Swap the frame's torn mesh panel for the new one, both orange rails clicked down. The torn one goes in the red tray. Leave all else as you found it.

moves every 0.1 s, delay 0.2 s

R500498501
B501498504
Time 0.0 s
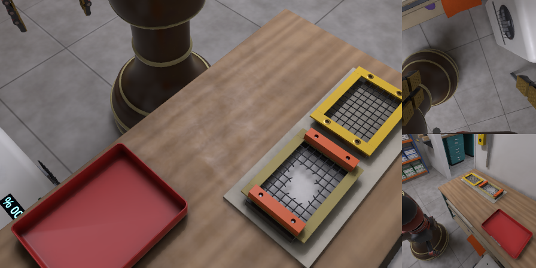C556 R420648432500600500412500453132e446502499

B505494515
B510488530
B516482544
R501500500 B520477557
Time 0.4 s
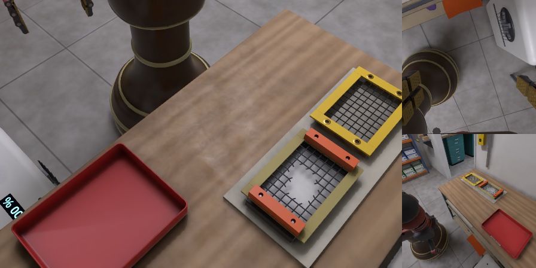C556 R422648430500600500413500451132e447502498

B524473567
B526470574
B528469577
B528470577
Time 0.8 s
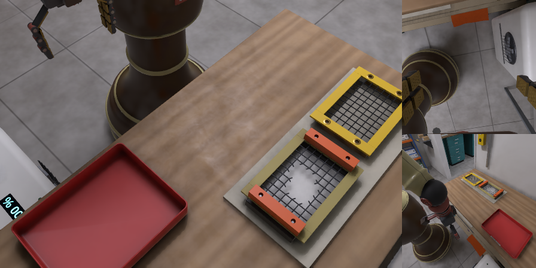C556 R440648412500600500422500437132e452503485

B527471574
B524473567
B520477557
B515482544
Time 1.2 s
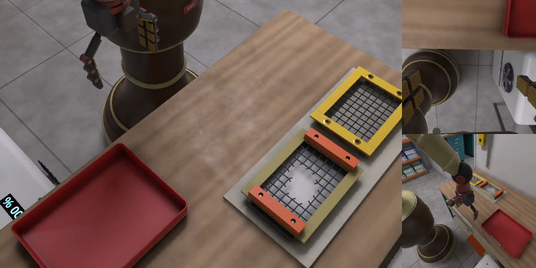C556 R466648395500600501438500422132e463502469

B510488529
B505494514
hold
hold
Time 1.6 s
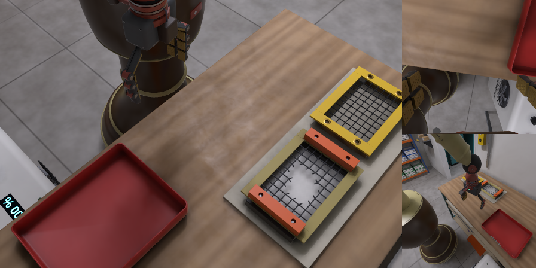C556 R481648388500600501447500415132e471502461

hold
hold
hold
hold
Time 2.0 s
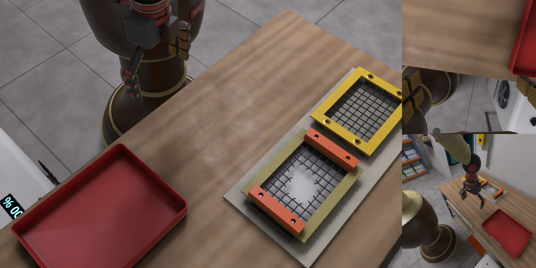C556 R481648389500600500447500415132e471502460

hold
R515500487500502500460
R530503472500503500460
R540505462500504500460
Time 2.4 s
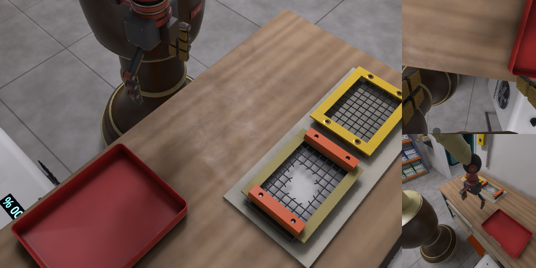C556 R482648388500600501447500415132e471502460

R540506462500504500500
R539504464499504499500
R538503465498504499460
R538502465498504499460
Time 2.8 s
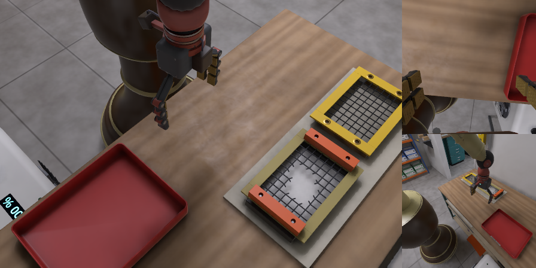C556 R497651373499600502442501419128e478510449

R538504465499504499460
R539504463499504499460
R538505463499504500460
R538504464499504500460
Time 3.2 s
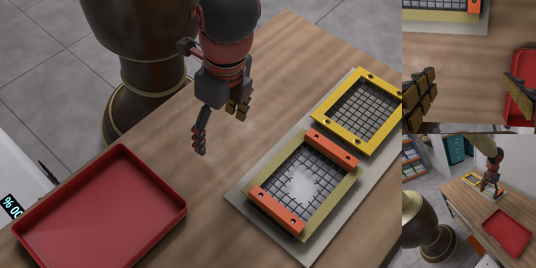C556 R513653358500600501437501422095e487519439

R538504465499504499500
R536505467498503499500
R532509470498503499500
R526515475
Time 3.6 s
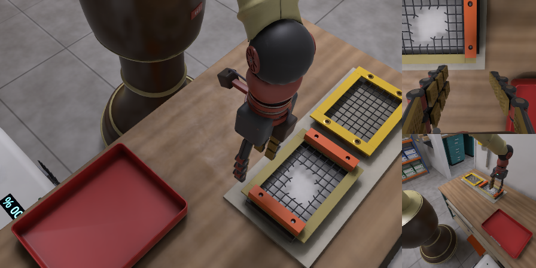C556 R529655342500600501433501426058e496532429

R521518481
R511512490
hold
R499497502
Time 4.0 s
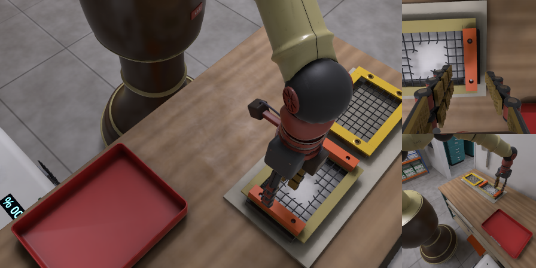C556 R539662332500600501431500427050e502547421

hold
hold
hold
R500498501
